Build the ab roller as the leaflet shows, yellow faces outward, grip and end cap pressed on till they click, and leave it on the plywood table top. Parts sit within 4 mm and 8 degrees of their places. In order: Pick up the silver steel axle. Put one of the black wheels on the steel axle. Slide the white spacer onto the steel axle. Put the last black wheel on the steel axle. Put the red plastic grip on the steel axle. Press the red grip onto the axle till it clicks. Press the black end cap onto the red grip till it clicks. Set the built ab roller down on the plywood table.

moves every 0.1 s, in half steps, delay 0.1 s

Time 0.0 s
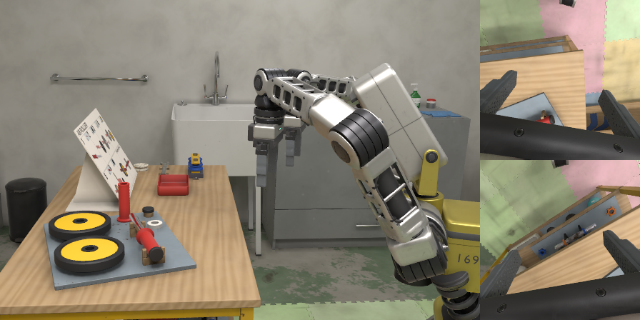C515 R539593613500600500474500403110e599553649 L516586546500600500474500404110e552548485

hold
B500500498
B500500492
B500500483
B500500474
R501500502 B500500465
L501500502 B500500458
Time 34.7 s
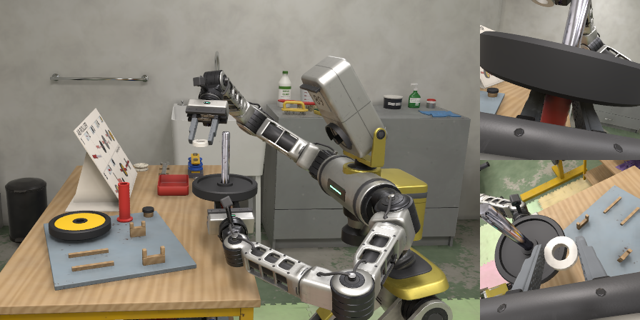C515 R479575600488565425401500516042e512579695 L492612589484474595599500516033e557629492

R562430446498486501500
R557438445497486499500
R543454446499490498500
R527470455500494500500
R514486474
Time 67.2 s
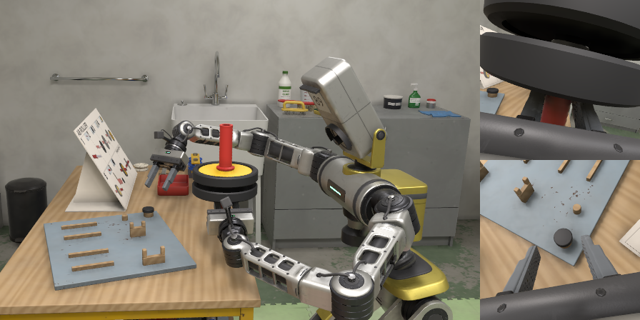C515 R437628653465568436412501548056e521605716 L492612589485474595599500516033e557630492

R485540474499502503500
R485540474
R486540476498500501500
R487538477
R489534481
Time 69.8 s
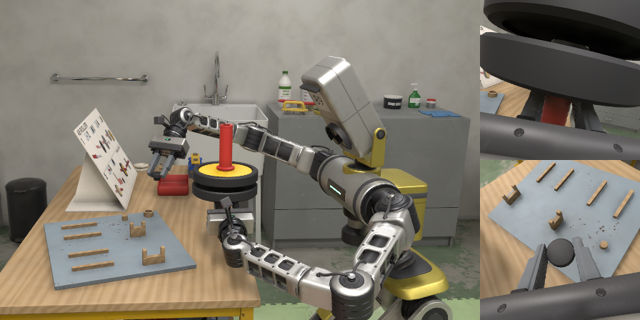C515 R442610633472566431407499537034e514598708 L492612589485474595599500516033e557630492

R556426447498482501500
R559426448498482501500
R559430448500482500500
R558430446500484500500
R561432447500486500500
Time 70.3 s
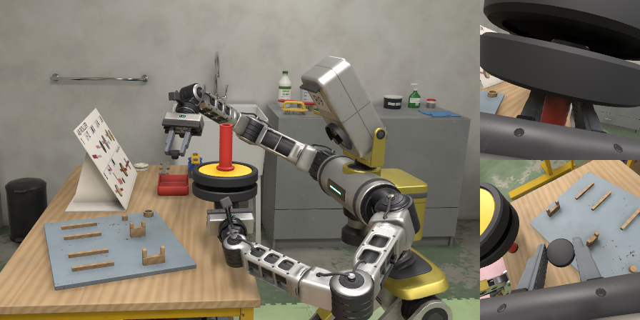C515 R459588617485566426402499519034e511588700 L492612589485474595599500516033e557630492

R563432447500486500500e498460468
R563432447500486500500e501456466
R562434446500488500500
R562436446500490500500
R565438446500490500500
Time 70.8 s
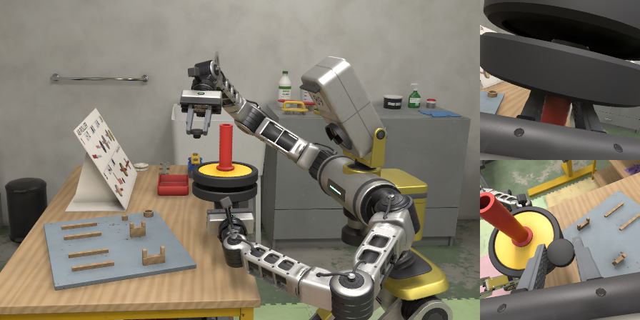C515 R474571604493566425400499508034e511578692 L492612589485474595599500516033e557630492

R562440446500492500500
R559444445500492500500
R550454449500494500500
R535468455
R521482467
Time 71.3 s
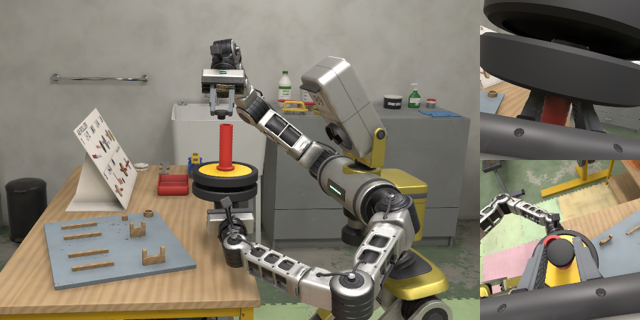C515 R490556589499567426400499501034e513568679 L492612589485474595599500516033e557630492

R509492484
R502498499500500500500
hold
R500500500
R500504500
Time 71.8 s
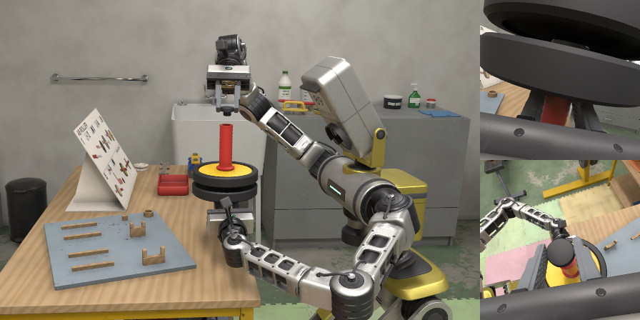C515 R493554585499567426400499500034e513565676 L492612589485474595599500516033e557630492

R499510498
R499516498503498501500
R499518498
R501518497
R500516500
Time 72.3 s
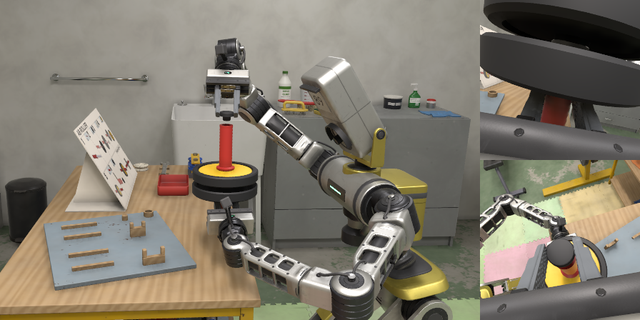C515 R493558584500568426400499499034e512567677 L492612589485474595599500516033e557630492

R501514502
R501512502
R500512500
R500516500
R500518500e501504512
